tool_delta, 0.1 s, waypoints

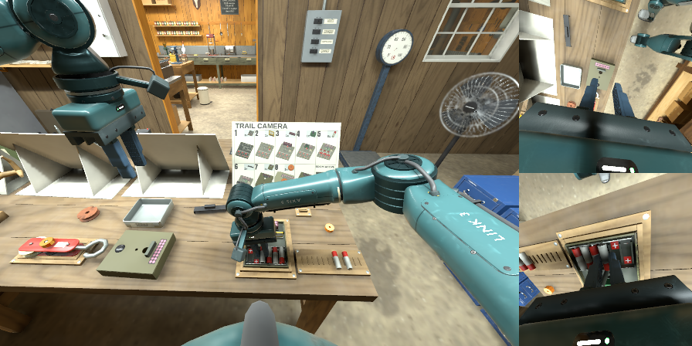R 7 500 284, 22 97 -3, -97 23 3, 13. L -233 194 278, -2 100 2, -2 2 -100, 28. Base. Head 0 37. Camera 1398, 0 61 80, 100 0 0

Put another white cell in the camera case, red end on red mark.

R500500500500500500493 L501500500500501501500 B500500500 E501500
